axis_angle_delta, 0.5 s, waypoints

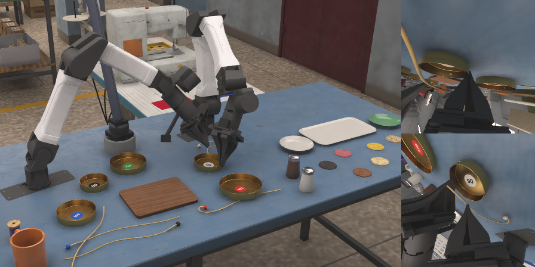R 229 169 57, 45 52 -73, -74 -24 -62, 0. L 301 175 21, 24 -59 -77, 92 40 -2, 2. Camera 1367 -749 782, -71 56 -43, 61 79 1

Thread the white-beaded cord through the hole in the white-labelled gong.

right position: 0.7 0.0 -1.1; rotation: -0.17 -0.51 -0.84 0.2
left position: 0.0 0.0 0.0; rotation: -0.27 -0.52 -0.81 0.2; gripper: 0.0
